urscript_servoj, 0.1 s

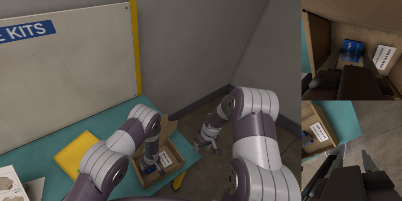R joints 11 20 39 98 1 25 -32, 401 -254 178, -1 1 -100, 34 -94 -2, 60. L joints -33 56 21 101 92 -4 -30, 362 13 31, 7 4 -100, 50 -87 0, 74. Torso joints 791. Base. Camera 25 0 891, 71 1 -70, 2 -100 0
servoj([0.1914, 0.3469, 0.6763, 1.7049, 0.0175, 0.4278, -0.5515]) # right
rq_move(92) # right
servoj([-0.5757, 0.9827, 0.3651, 1.7553, 1.6121, -0.0729, -0.5179]) # left
rq_move(55) # left
set_torso([0.791])
set_base([0.000, 0.000, 0.0000])

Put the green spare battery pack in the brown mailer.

servoj([-0.5752, 1.0660, -0.1072, 2.1220, 1.9045, -0.0774, -0.8108]) # left
set_base([0.000, 0.000, 0.0001])
